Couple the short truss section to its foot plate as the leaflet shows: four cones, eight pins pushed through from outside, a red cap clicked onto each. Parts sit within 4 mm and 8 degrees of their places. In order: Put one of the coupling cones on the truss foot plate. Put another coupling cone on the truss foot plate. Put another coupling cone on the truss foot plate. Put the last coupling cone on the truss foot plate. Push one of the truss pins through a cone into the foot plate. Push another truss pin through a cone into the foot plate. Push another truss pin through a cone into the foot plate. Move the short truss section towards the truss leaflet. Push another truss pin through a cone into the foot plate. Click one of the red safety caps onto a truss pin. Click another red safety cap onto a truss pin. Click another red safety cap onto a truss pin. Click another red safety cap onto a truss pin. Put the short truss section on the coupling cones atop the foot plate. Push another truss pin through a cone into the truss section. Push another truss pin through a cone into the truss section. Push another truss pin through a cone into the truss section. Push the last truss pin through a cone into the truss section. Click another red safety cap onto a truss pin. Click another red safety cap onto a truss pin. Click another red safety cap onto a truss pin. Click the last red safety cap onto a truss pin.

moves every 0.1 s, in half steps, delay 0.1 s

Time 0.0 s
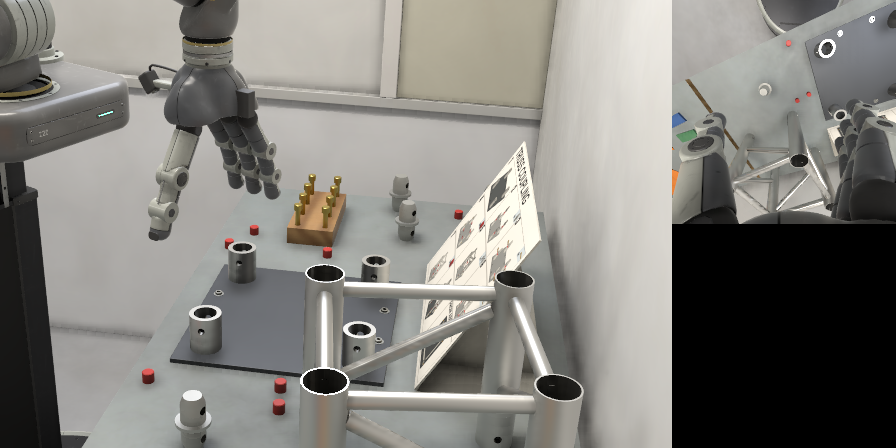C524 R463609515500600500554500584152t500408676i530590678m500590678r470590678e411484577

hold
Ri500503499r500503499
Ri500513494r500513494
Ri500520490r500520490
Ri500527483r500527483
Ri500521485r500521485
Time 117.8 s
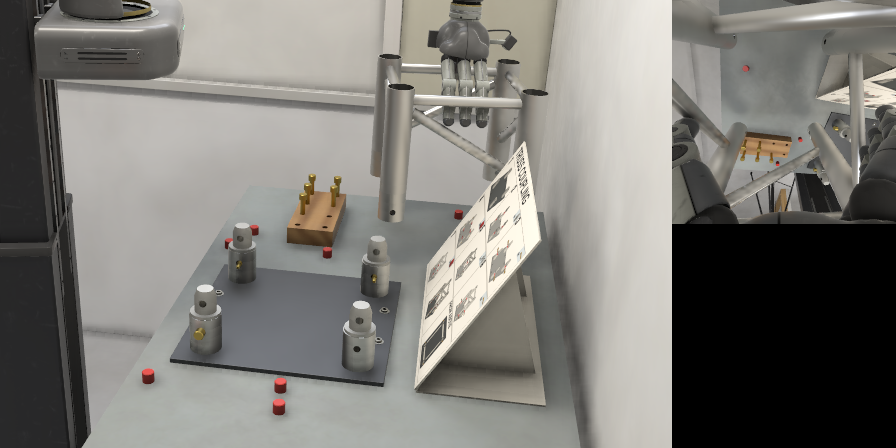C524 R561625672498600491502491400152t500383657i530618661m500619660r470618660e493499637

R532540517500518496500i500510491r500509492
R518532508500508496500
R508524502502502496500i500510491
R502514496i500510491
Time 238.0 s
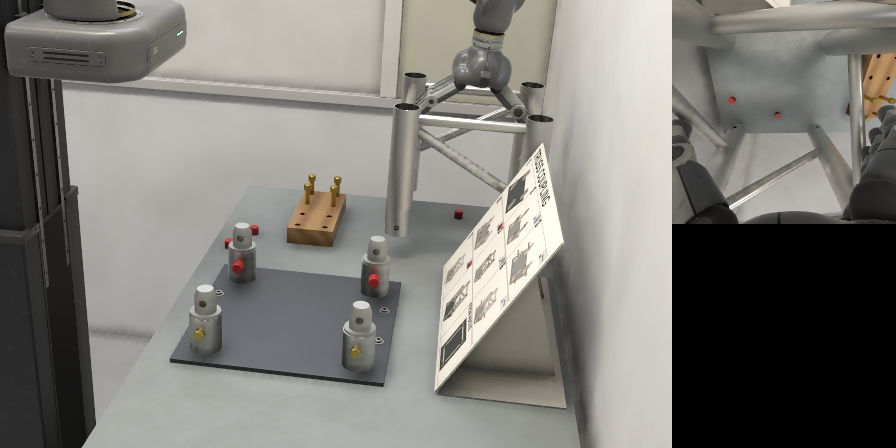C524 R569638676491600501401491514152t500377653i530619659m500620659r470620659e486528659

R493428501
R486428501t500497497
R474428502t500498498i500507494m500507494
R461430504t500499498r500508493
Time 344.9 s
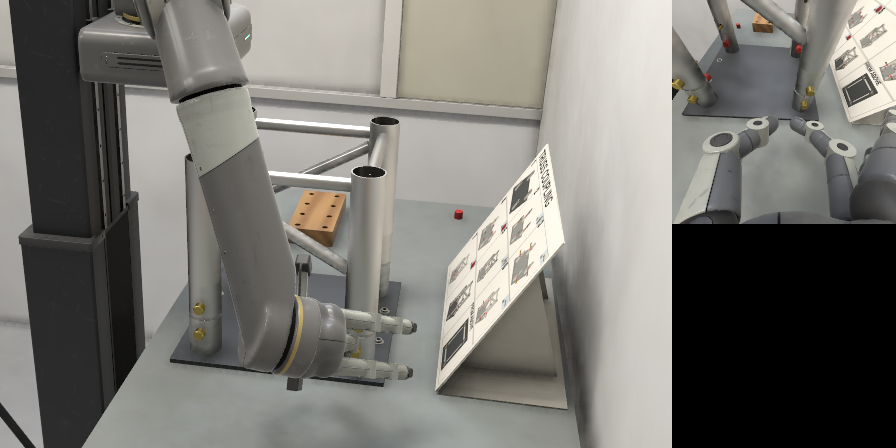C524 R499663521514555582599497486020t500478676i530625657m500521679r470625657e457543506

R575454530472478489500
R574452532473478487500
R571452532473478487500
R569452533473480487500
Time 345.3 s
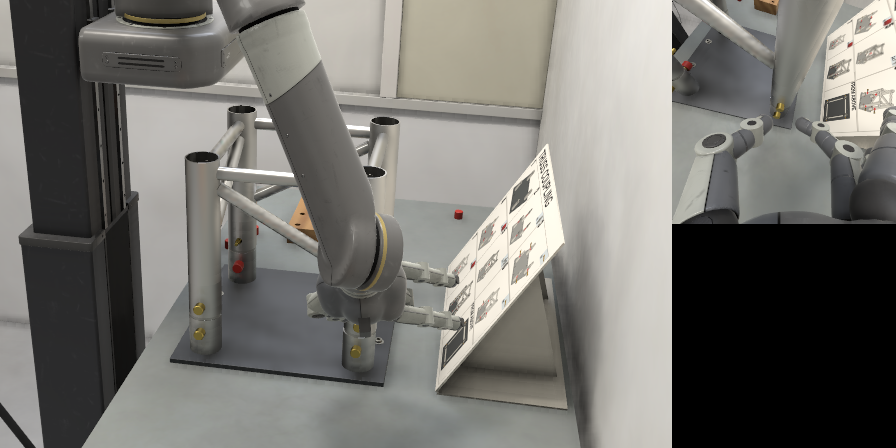C524 R516653528506570571599487504031t500472676i530625657m500526679r470625657e467525512

R565452536474480486500
R562452541474480486500
R560452553476478485500
R557454563476476485500
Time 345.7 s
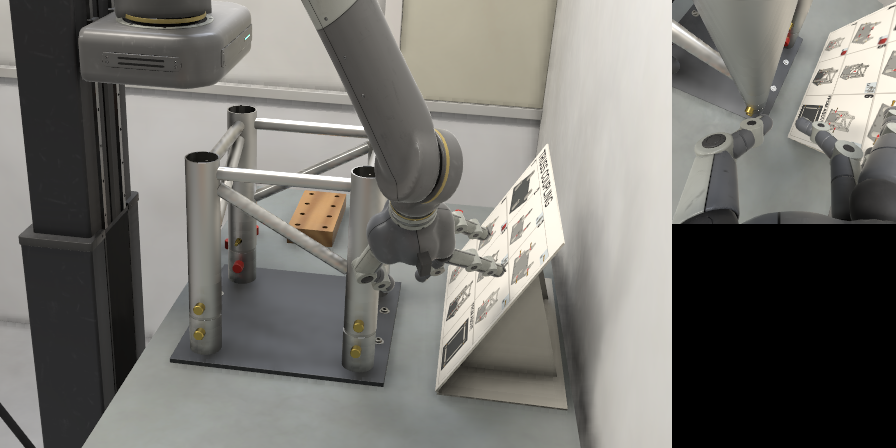C524 R530643536504583556595480523031t500472676i530625657m500526679r470625657e475507521

R554458573476476485500
R551460578476476485500
R543470588479478484500
R539480595480478482500
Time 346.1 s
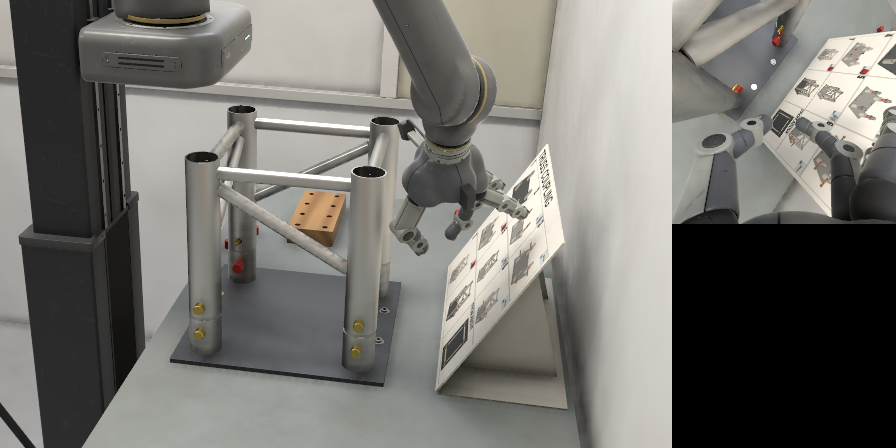C524 R542634552505591541586475544031t500472676i530625657m500526679r470625657e481492533

R537490598480476482500
R537496598480478482500
R538498601483478481500
R537498598485478482500
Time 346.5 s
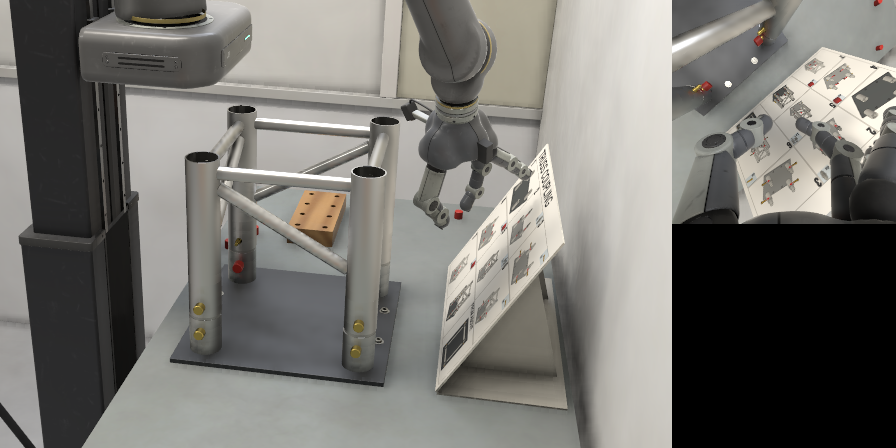C524 R550632574512595529573472562031t500472676i530625657m500526679r470625657e488484547

R538500596485478482500
R541502596486478483500
R542502598486478483500
R538506596486478483500
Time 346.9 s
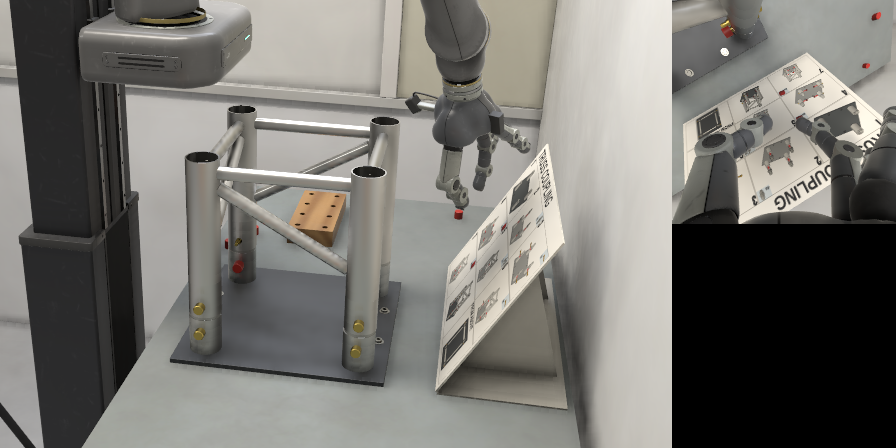C524 R559633595520596521558471576031t500472676i530625657m500526679r470625657e498481564

R533512598486478483500
R530518599488476484500
R527524600489476483500
R525526596488476480500
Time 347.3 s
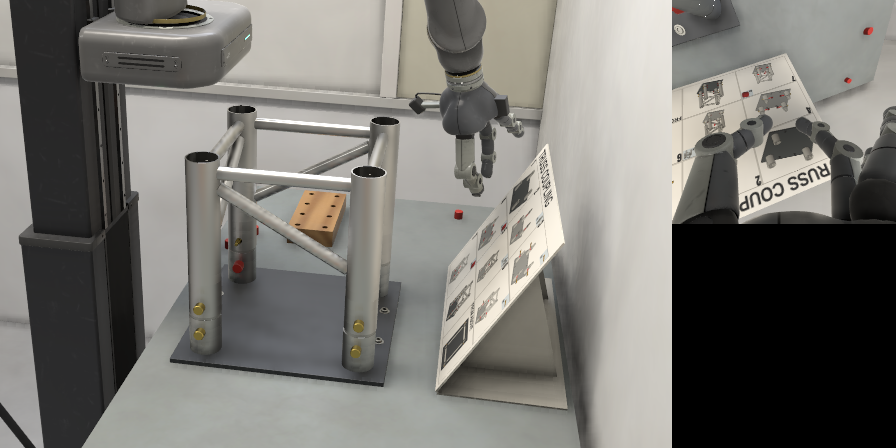C524 R567636617528595517539473588031t500472676i530625657m500526679r470625657e507481586

R524528598488476480500
R524530598488476480500
R527534592489476478500
R534538587492476477500e512548603
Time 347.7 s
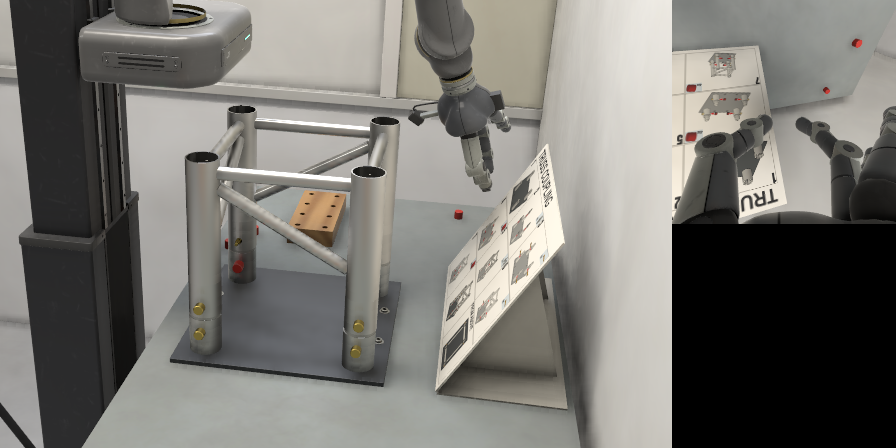C524 R572642639539591516518476595031t500472676i530625657m500526679r470625657e512486612

R541546579492478477500e514560590
R548554570490478476500e516572587
R553558566491476475500
R554560564492476473500
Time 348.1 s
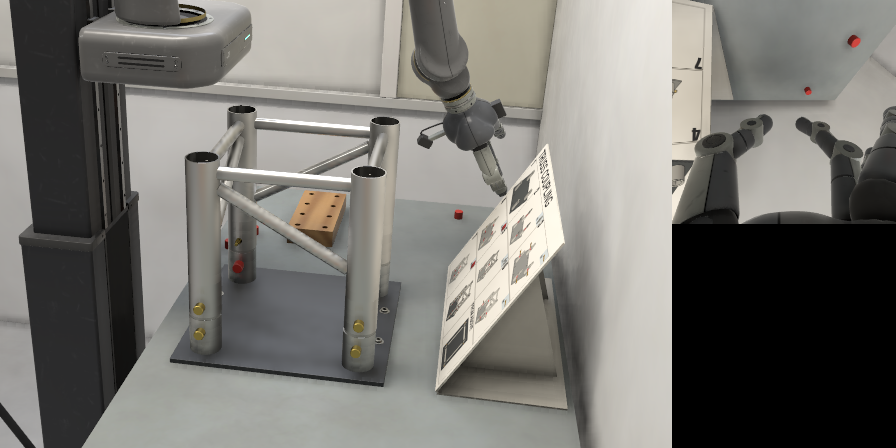C524 R582653656550585518497481598031t500472676i530625657m500526679r470625657e515499632

R551560560493476471500
R550560559494476469500
R549560557494478469500
R546558553495480472500
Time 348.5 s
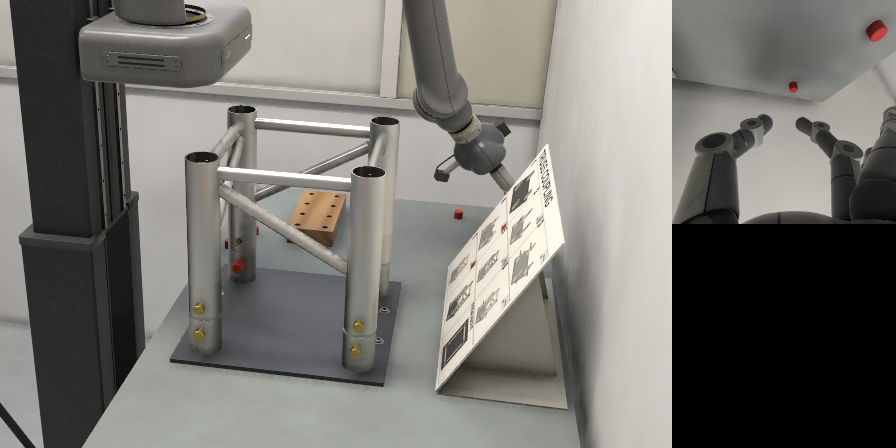C524 R594666671563574525475489596031t500472676i530625657m500526679r470625657e517519646

R535556540496482477500
R523552524498488483500
R512540511499494490500
R504528500
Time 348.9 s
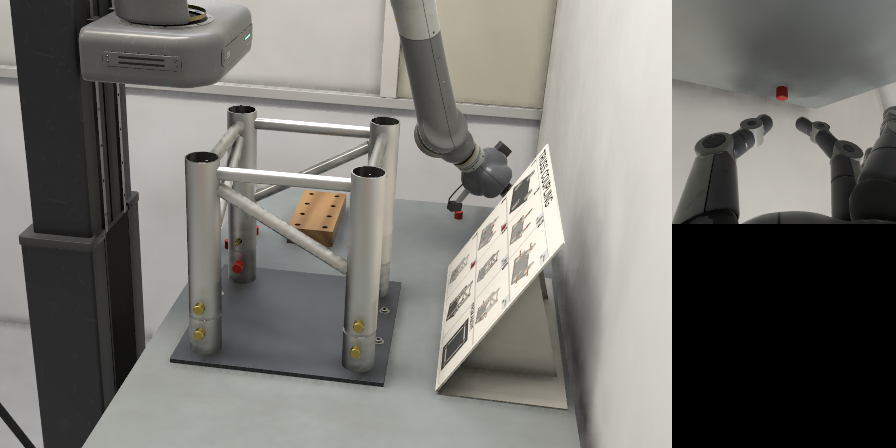C524 R601677680570565531463496593031t500472676i530625657m500526679r470625657e517539653

R500514496
R500506496
hold
hold
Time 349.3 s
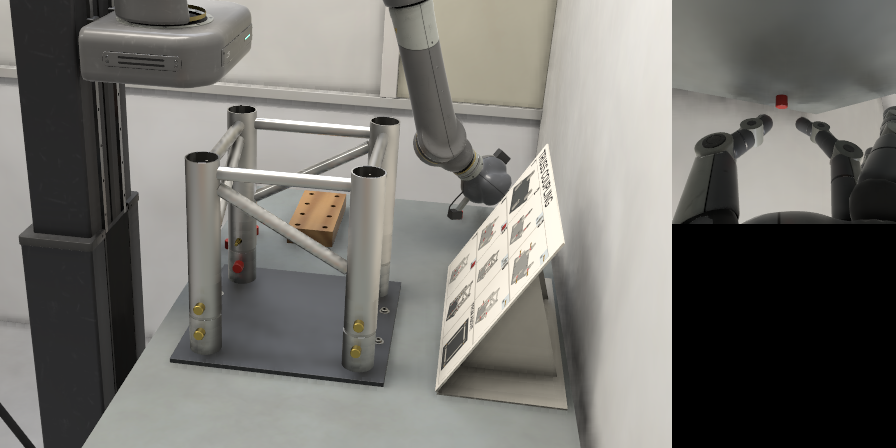C524 R601680680570564531463496593031t500472676i530625657m500526679r470625657e517543654

hold
hold
hold
R501500498
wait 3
R501510498
R500520496
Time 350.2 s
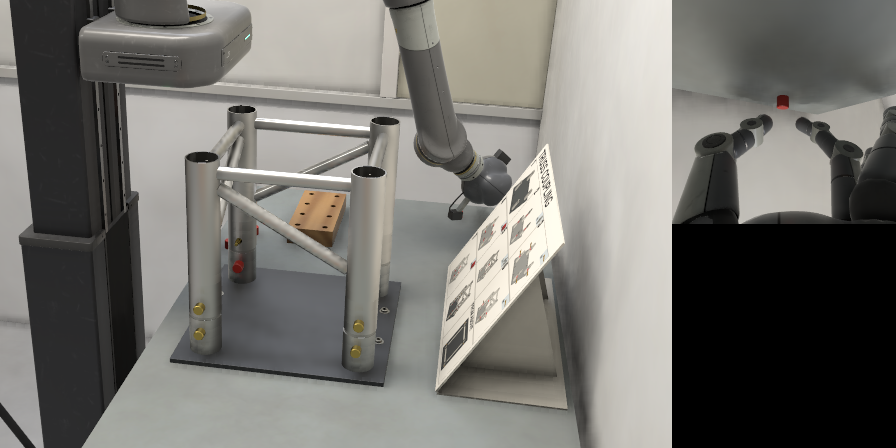C524 R601680679570564531463496593031t500472676i530625657m500526679r470625657e517543653

R500524496
R501522498t500505500m500494500
R501518498t500506500
R500514500t500506500m500494500
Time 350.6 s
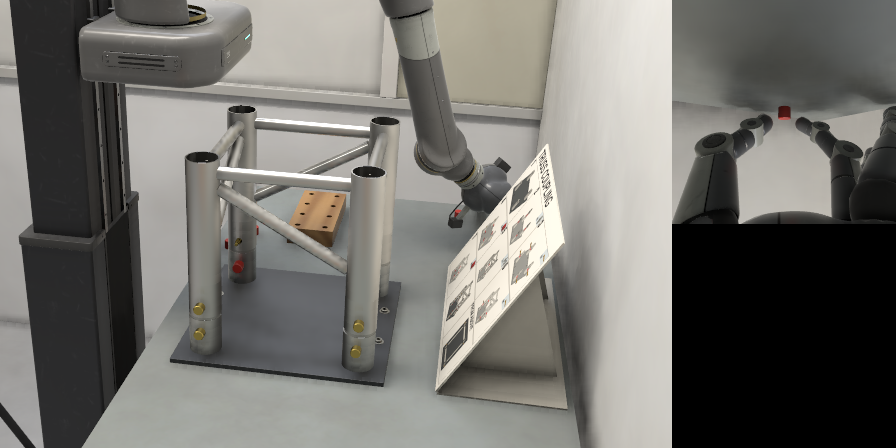C524 R602685679570564531463496593029t500473676i530625657m500525679r470625657e518548653

Rt500506500m500494500
R498504499t500503499i500499501m500495498r500499501
Rt500506498i500494505m500491497r500495504
Rt500509497i500493506m500487495r500493506
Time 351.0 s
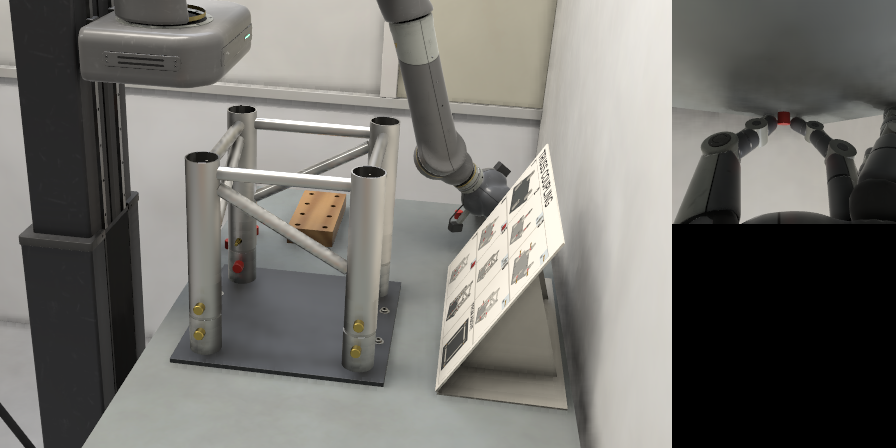C524 R602686679571564531463496593016t500479676i530625657m500518678r470625657e518550653

R497504501i500493506m500489496r500492506
Ri500492506r500492506
R498498499i500492506r500492506
R498492499i500492506r500492505
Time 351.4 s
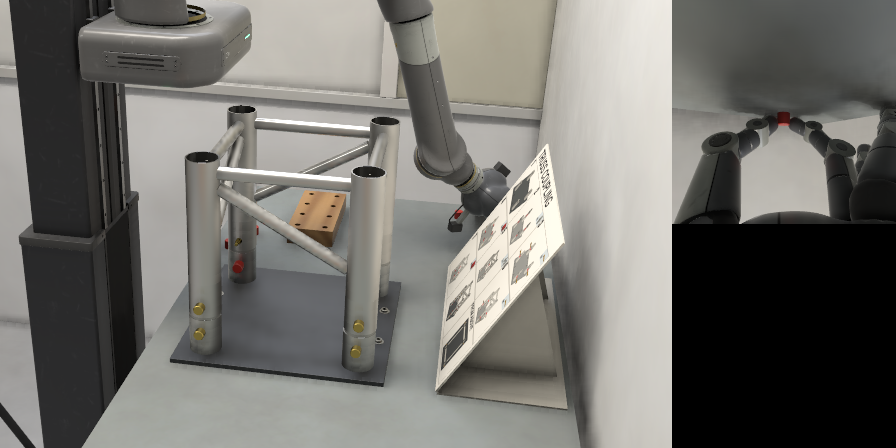C524 R602686679570564531463496593013t500480676i530622659m500516677r470616664e518550652

R501492498i500492506r500492505
Ri500492505r500492505
Ri500492505r500492505
Ri500492505r500492505
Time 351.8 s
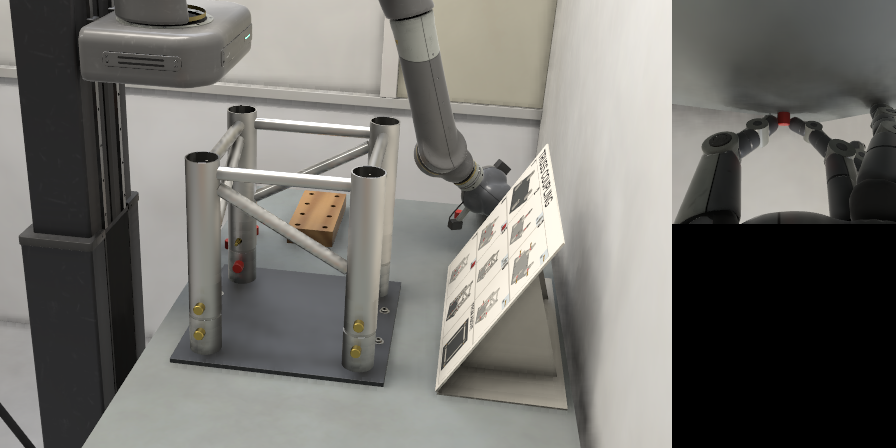C524 R602685679570564531463496593013t500480676i530613665m500516677r470606670e518548653

R500498500i500492505r500493504
R501490498
R499478497i500492505r500498501
R491466495502504505500t500506498i500492504m500491497r500499500
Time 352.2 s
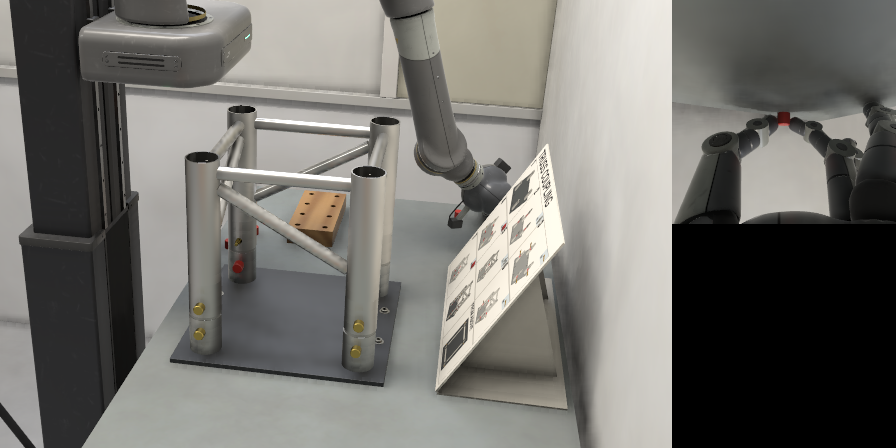C524 R602684679570564531463496593013t500480676i530606670m500516677r470598675e518547653

R483458489502508513500t500504499i500493504m500495499e506436485
R473458478504512523500i500498501m500496499r500503498e511426472
R465460472506514531500i500501500m500494498r500505497
R463462468507516533500t500505498m500492497r500503498
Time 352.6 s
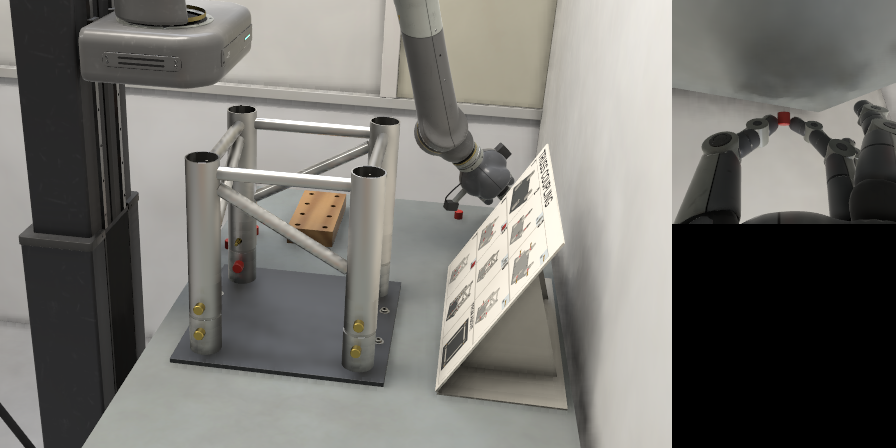C524 R598676676566570528469491595014t500480676i530599674m500517678r470597675e519534650

R461464467507518533500t500506498i500499501r500499500
R460464469507518533500t500507498i500496502m500491497r500496502
R462462470506516535500m500490496
R463462468506516535500i500496501r500497502
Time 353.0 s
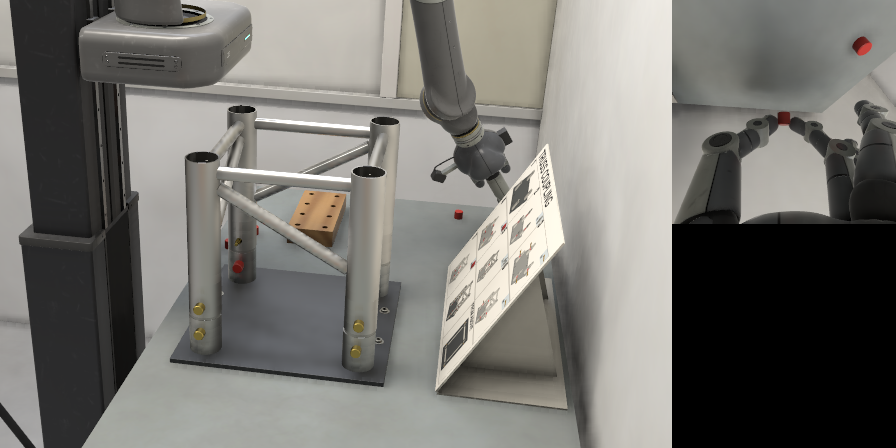C524 R589668669551583525485481597013t500481676i530599674m500517678r470598674e521518639

R462464465506518535500r500498501
R461464467508518534500i500499501m500491497
R460466464508516534500t500506498
R460466457507516533500i500499501r500499500
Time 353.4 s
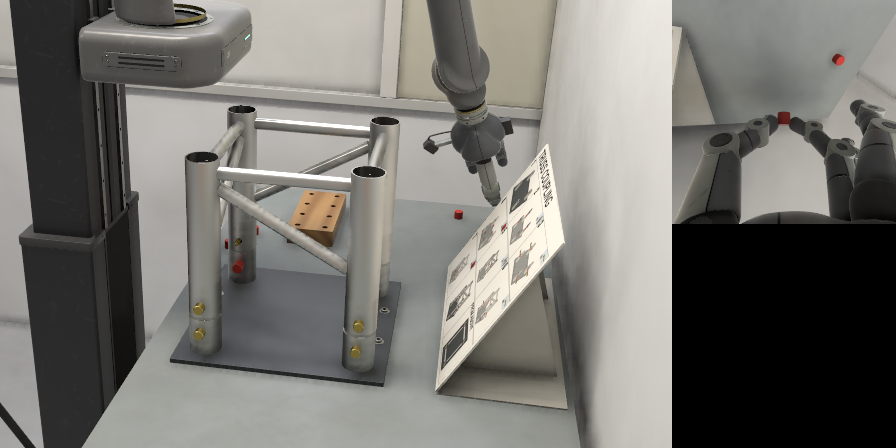C524 R580660662532592523503474597013t500481676i530595676m500517678r470595676e522507623

R457468449506516535500i500499500m500492497
R456470444508516534500t500505498r500501500
R454474434508516534500i500502499
R452476426507516533500r500502499
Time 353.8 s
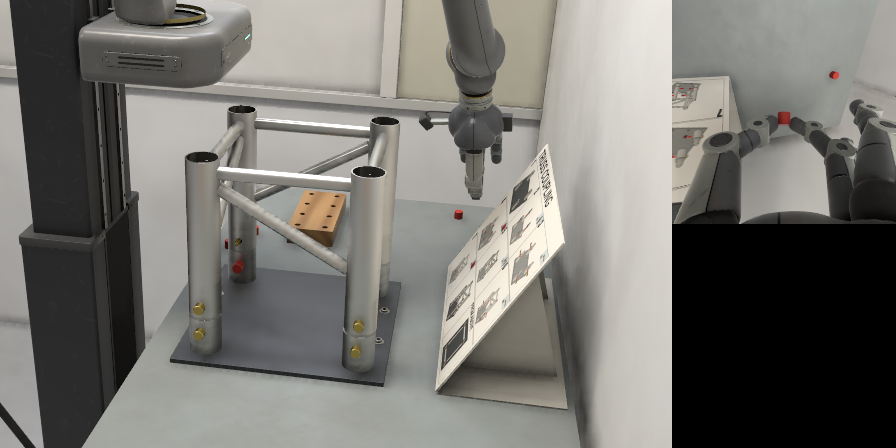C524 R570653651512596525522473594013t500481676i530594676m500517678r470595676e522501604

R452478421508516532500
R451480416508516532500
R451482411507516533500t500506498i500499500m500491497r500499500e482496429
R453484410507518533500e483500436
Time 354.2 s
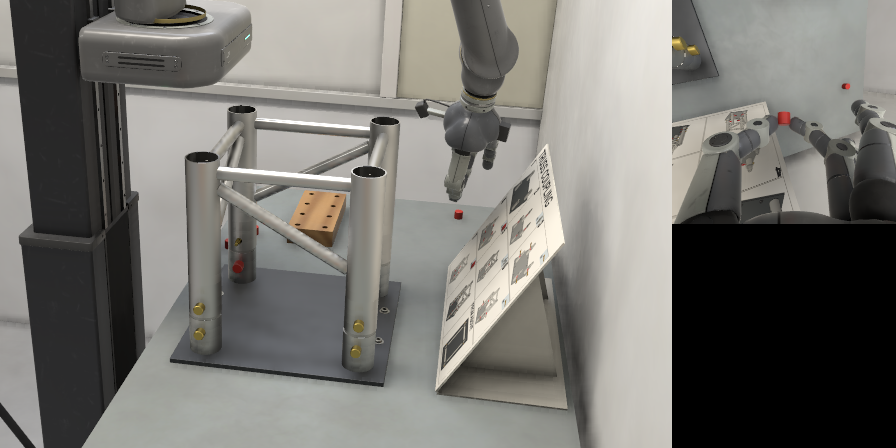C524 R559648634493595529539475589013t500481676i530596676m500517678r470596675e519499584

R457484412507516533500
R461488413507516533500
R466490413507518533500
R471492416507518533500
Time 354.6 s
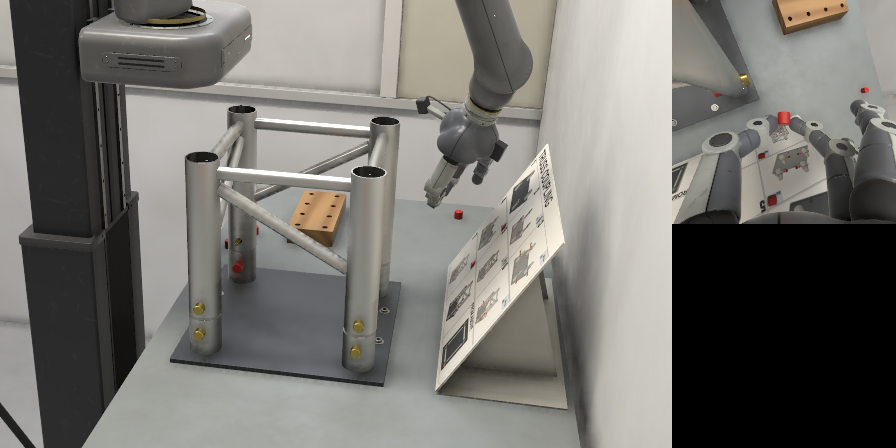C524 R549644615475590536555483582013t500481676i530595676m500517678r470595675e516499571

R474494419507516533500
R476498419506516535500
R478498419506518535500
R480498420507518533500
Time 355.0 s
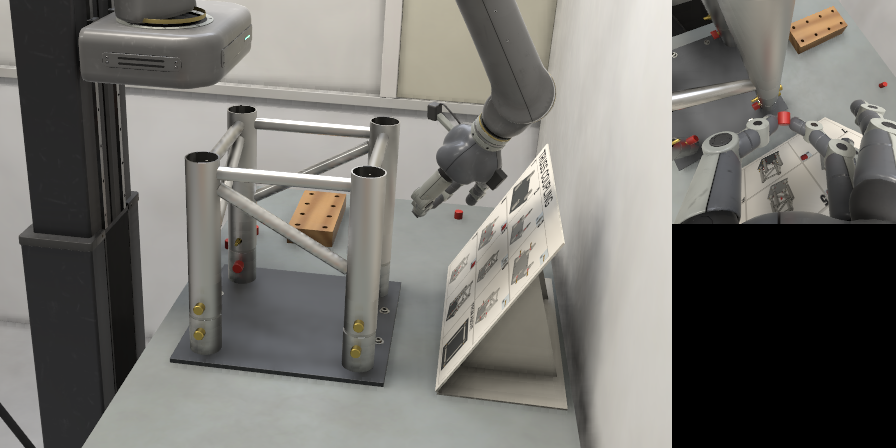C524 R542643597459580544568494573013t500481676i530595676m500517678r470595675e515506561

R480498420507516533500
R478502424507516533500
R478506433503518531500
R475516454498518529500
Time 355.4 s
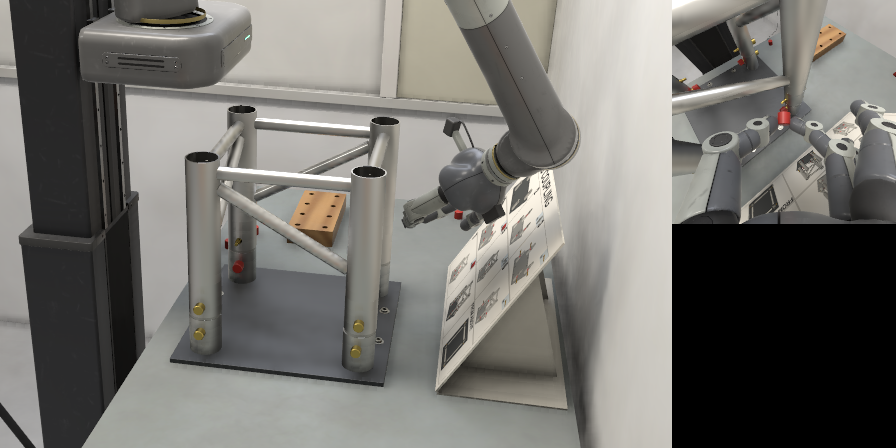C524 R538642580448566554577509564013t500481676i530595676m500517678r470595675e515517553

R471526477493518526500
R470534497490518522500
R468536508488518518500t500505498i500501500m500493498r500501500
R469536510486518517500t500506498m500492497
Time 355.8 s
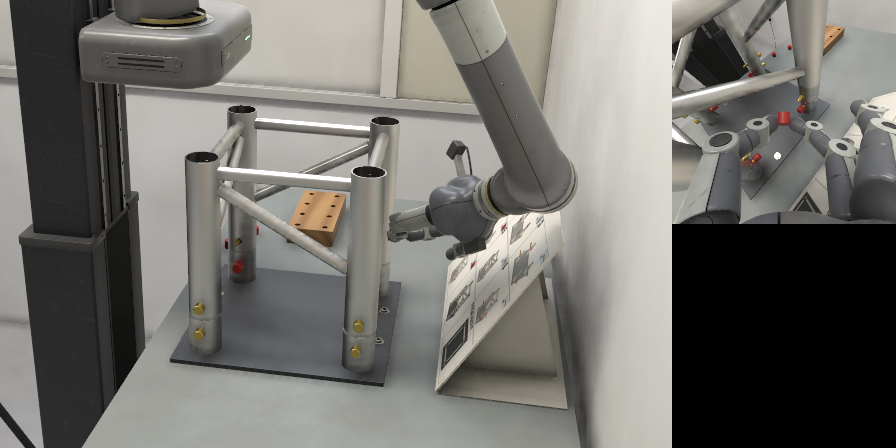C524 R532647574444558560582526551013t500481676i530595676m500517678r470595675e516526550

R473536515487518516500
R477534517487520516500
R478530520487520516500
R480526519486522513500
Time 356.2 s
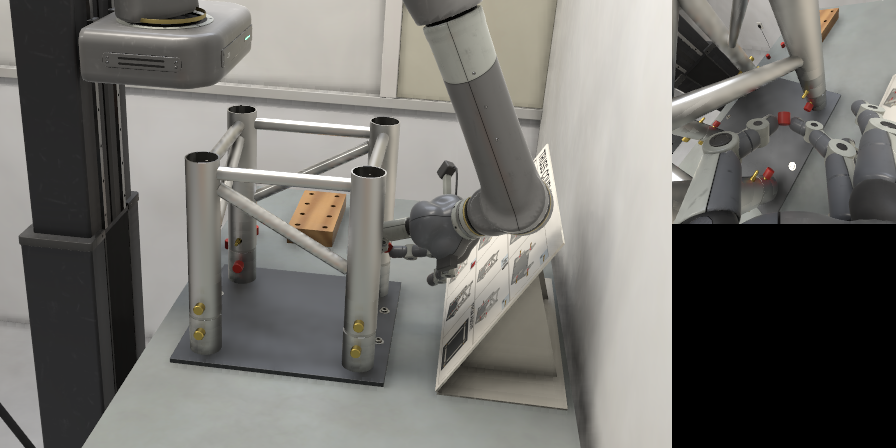C524 R526654577445557561584540538013t500481676i530596676m500517678r470596675e517530550

R487524520487522511500
R491524520488524509500
R493524521486526508500
R495522518487528507500i500499500r500499501
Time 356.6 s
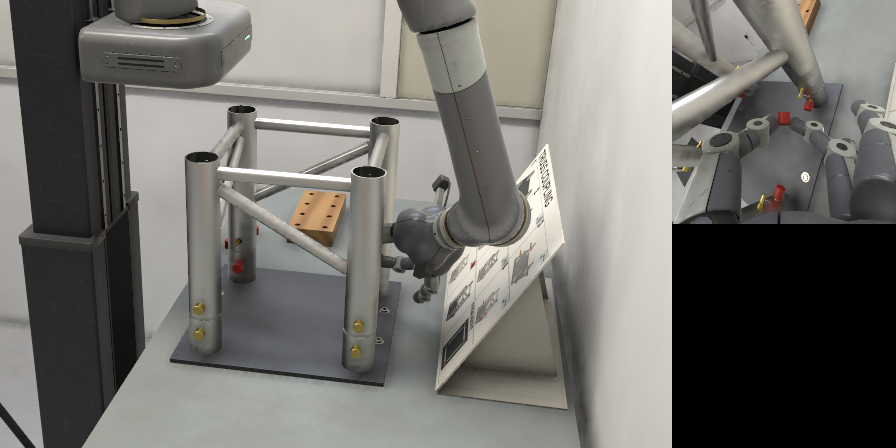C524 R523660581450557565583552519013t500481676i530596676m500517678r470596675e518531551

R496520516488528505500
R497520514489526503500
R497518514489524503500
R498514512493518501500
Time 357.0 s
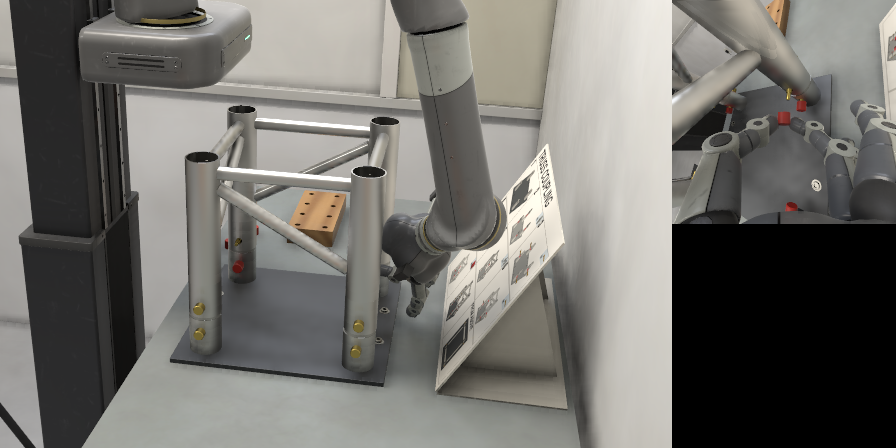C524 R522665585460561569582557497013t500481676i530595676m500517678r470596676e517530550

R499506511496510500500
R501502507
Rt500503499i500505498m500495499r500504498
Ri500509496m500496499r500509495
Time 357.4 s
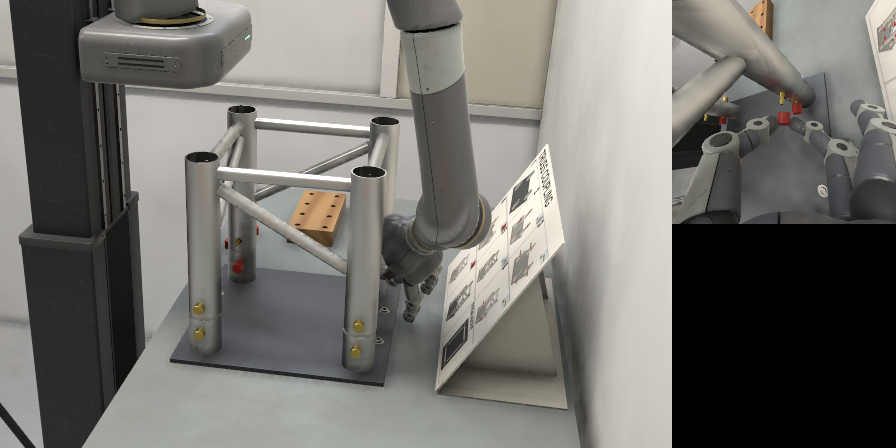C524 R521668588467564569580558484013t500481676i530595676m500517678r470595676e517529550

Ri500510495r500511494
Ri500509495m500495498r500509495
Rr500506496
hold
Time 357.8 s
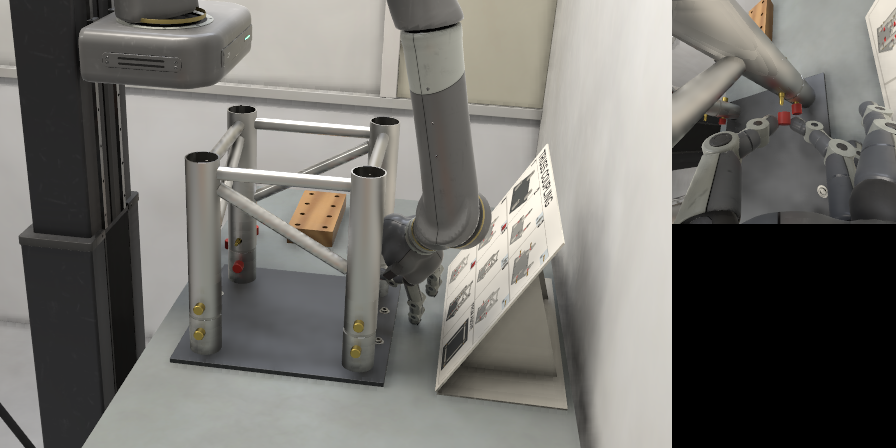C524 R522668588467564569580557485014t500481676i530605671m500518679r470606671e517529550

Ri500503498r500503498
hold
R496500507500504500500
R492500514500508500500
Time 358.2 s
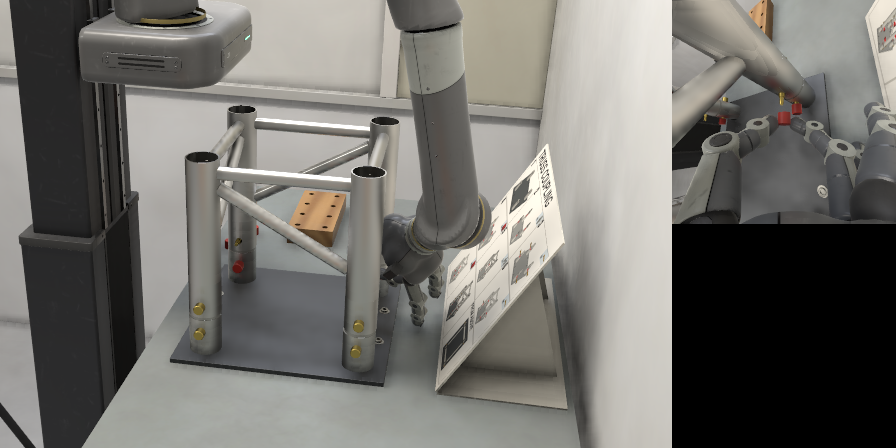C524 R522668588467564569580557485014t500481676i530609668m500518678r470610668e517529550

R492500510
hold
hold
hold
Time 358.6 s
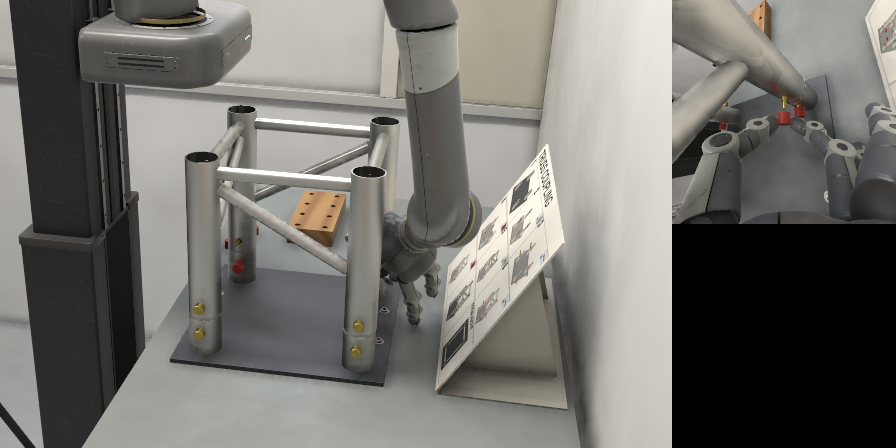C524 R520668590470564571580558482014t500481676i530610668m500518678r470610668e516528549

hold
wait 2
R501500503
hold
hold
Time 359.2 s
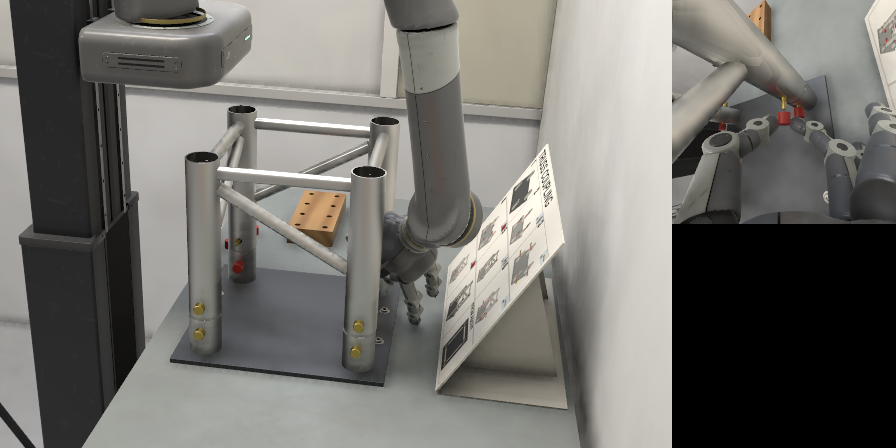C524 R520668590470564571580557482014t500481676i530610668m500518678r470610668e516528549

hold
R501500503
R501500507500502500500
R500500509
R501498507
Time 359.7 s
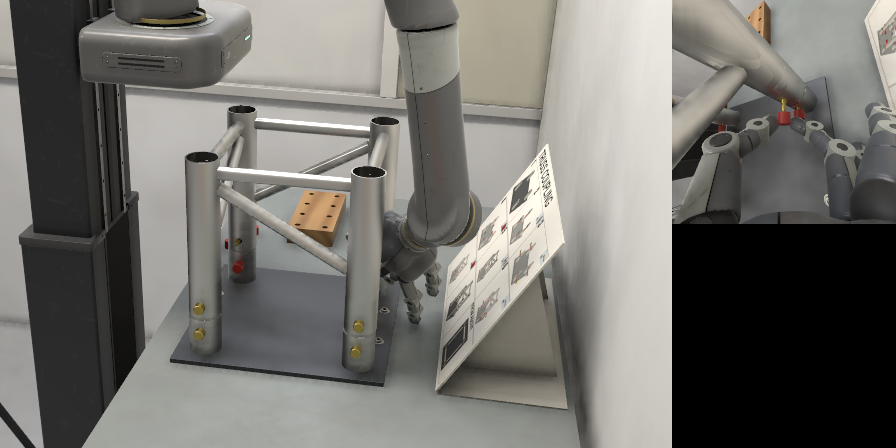C524 R521668592470564571580558481014t500481676i530610668m500518678r470610668e516528550

R502498508
R501500510
R500500512
R501500510
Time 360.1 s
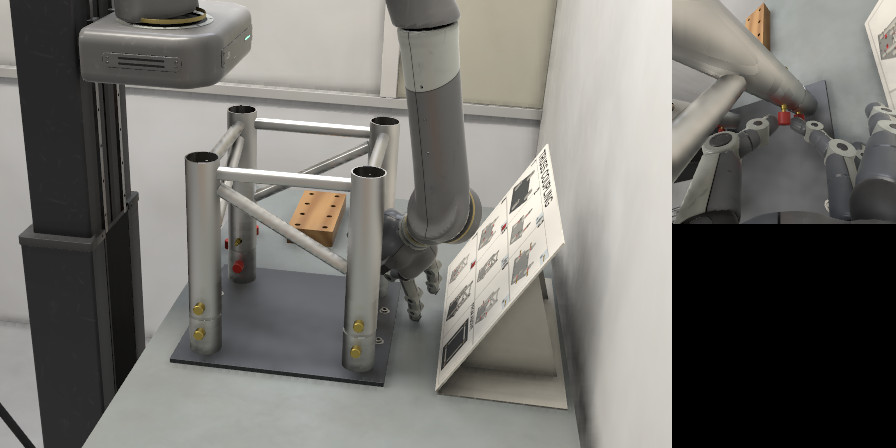C524 R521668593470564571580558481014t500481676i530610668m500518678r470610668e516528550

R502500505
hold
hold
Rt500502500m500496499
Rt500501500m500499500
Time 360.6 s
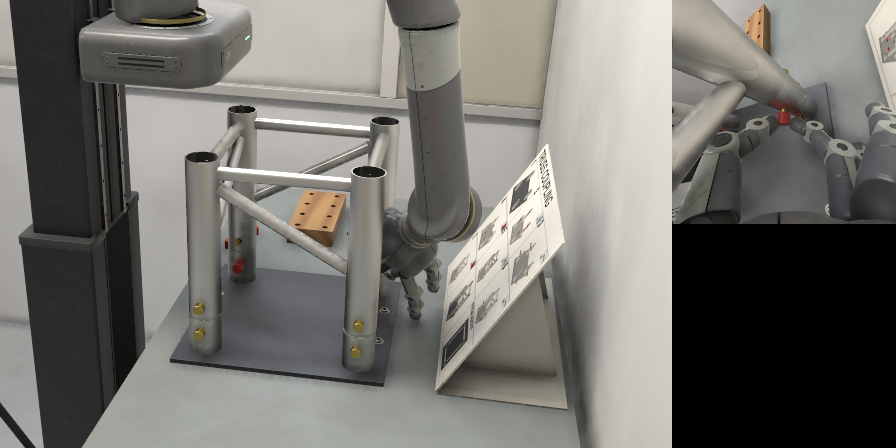C524 R521668595470564571580558481014t500481676i530610668m500518678r470610668e517528551

Rt500499500m500501500
Rt500498500m500502500
Rt500497500m500503500
Rt500496500m500504500
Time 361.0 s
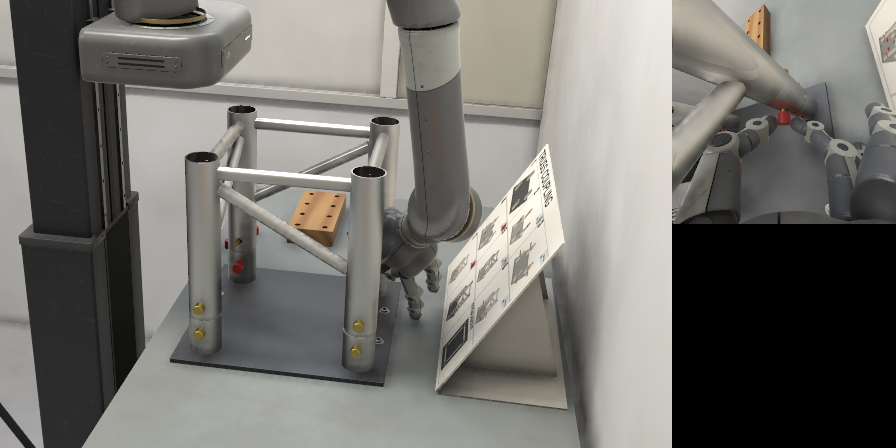C524 R521668595470564571580557481016t500480676i530610668m500519679r470610668e517528551

Ri500504497r500504497
Ri500509494r500509494
Ri500511492r500511492
Ri500509493r500509493
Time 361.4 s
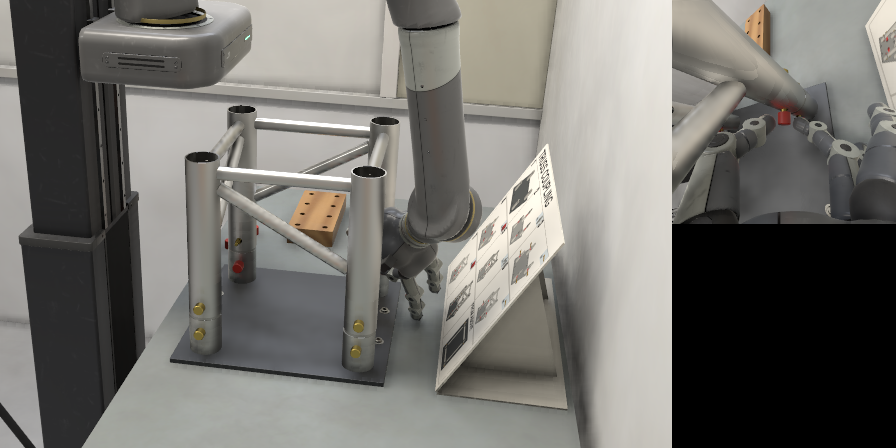C524 R521668595470564571580557481024t500476676i530614665m500523679r470614665e517528551

Ri500506495r500506495
hold
Ri500502498r500502498
Rr500501499
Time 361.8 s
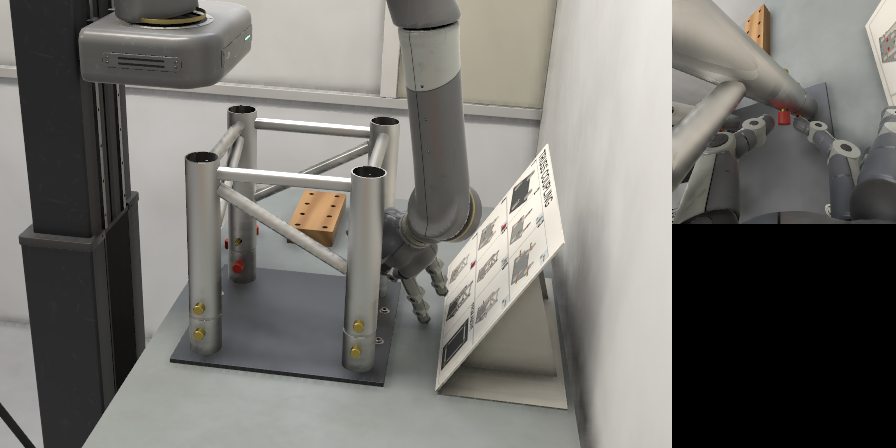C524 R521668595470564571580557481024t500475676i530624658m500523679r470624658e517528551

Ri500501499
hold
R500500491500498500500
R500498479500496500500
R500496470501492498500
R501494469503488499500
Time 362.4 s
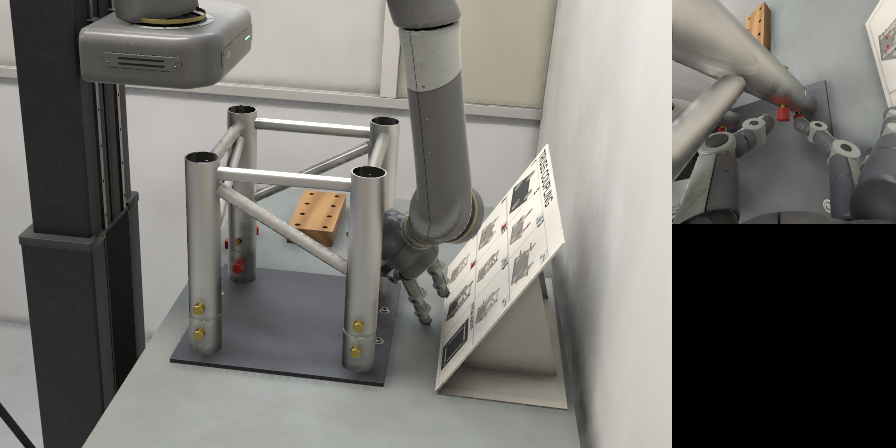C524 R521667592469564570580557482024t500475676i530625657m500523679r470624657e517528550

R503488474505482498500
R504482484510476499500
R503478486511474497500
R502478483512474495500
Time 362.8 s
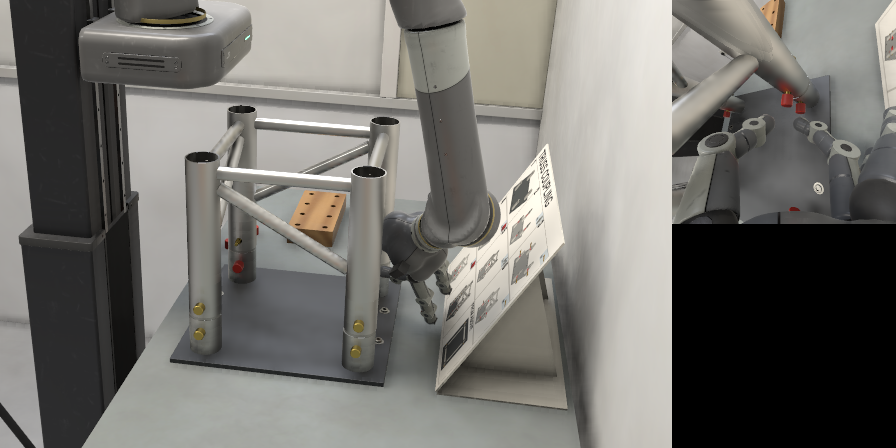C524 R522665587461562569582557496024t500475676i530625657m500523679r470624657e517529550

R505478482513474493500
R505480482513474493500
R509478480512474491500
R512474479513476489500
